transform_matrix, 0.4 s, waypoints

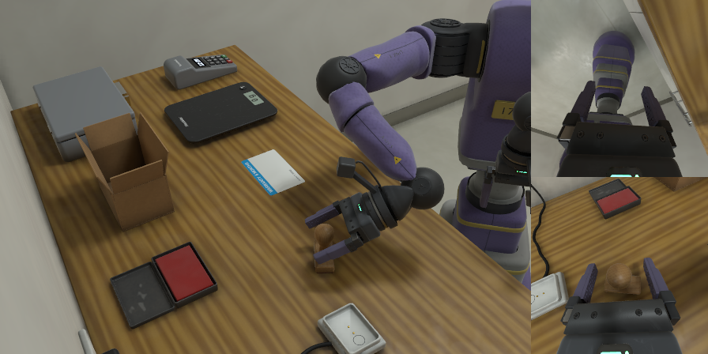R 434 -315 53, 35 -83 -44, -92 -39 0, 68. L 276 -23 47, 0 0 -100, 0 -100 0, 68. Camera 1035 -188 687, -73 -25 -63, -28 96 -6
right matrix: 0.173 -0.921 0.349 0.434 -0.407 -0.390 -0.826 -0.315 0.897 0.001 -0.442 0.053; gripper: 0.068
left matrix: 1.000 0.001 -0.002 0.276 0.001 -1.000 0.001 -0.023 -0.002 -0.001 -1.000 0.047; gripper: 0.068

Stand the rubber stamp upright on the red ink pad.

right matrix: 0.174 -0.921 0.348 0.433 -0.408 -0.389 -0.826 -0.315 0.896 0.002 -0.444 0.052; gripper: 0.010
left matrix: 1.000 0.001 -0.002 0.276 0.001 -1.000 0.000 -0.023 -0.002 0.000 -1.000 0.047
